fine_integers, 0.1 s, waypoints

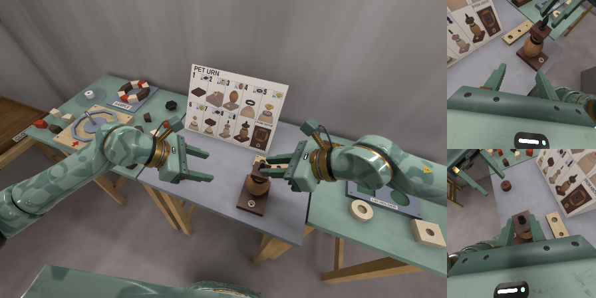R 418 -64 158, 28 70 -65, 93 -37 -1, 31. L 409 96 138, 26 -72 -64, -94 -34 0, 62. Base. Head 8 52. Camera 142 11 570, 60 9 -79, 14 -99 0
41779,-6391,15761,-20711,-13944,-9414,3074,40880,9594,13770,20270,-14274,9457,6239,0,0,0,1418,9139

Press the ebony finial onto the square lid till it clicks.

40524,-9611,18079,-20718,-14014,-9553,3074,40797,9616,13787,20275,-14275,9455,6239,-22,0,-1,1351,9137
